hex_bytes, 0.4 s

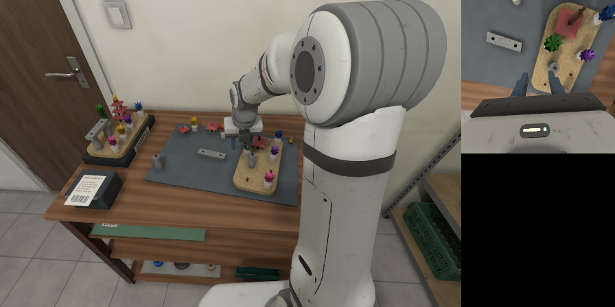R 35 508 547, -2 98 21, 100 0 9, 41. Camera 651, 0 71 71, 100 0 0

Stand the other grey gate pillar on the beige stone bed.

89339488589B80D56E98C
